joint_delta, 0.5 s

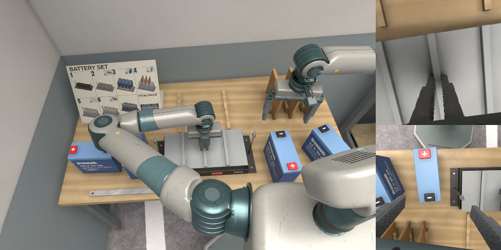R joints 104 15 -80 116 -72 96 -78, 441 12 325, 0 0 -100, 0 100 0, 128. L joints 74 62 -89 134 75 -86 82, 428 294 78, 1 0 -100, 17 -99 0, 14. Torso joints 677. Base. Camera -101 238 1072, 54 12 -84, 13 -99 -6

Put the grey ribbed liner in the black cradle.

L491502495508491504507486
